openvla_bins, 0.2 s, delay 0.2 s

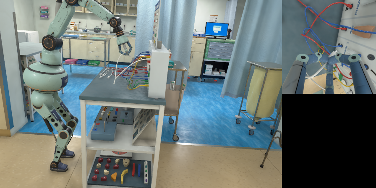R -101 -298 1621, 34 89 31, 86 -16 -49, 2, tips 0 -9 133, 5 3 129, -8 7 133. Base. Camera 1336, 7 -94 -33

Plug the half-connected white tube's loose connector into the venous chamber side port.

151 122 126 130 164 121 0 128 128 128 127 128 128 128 128 128 128 128 128
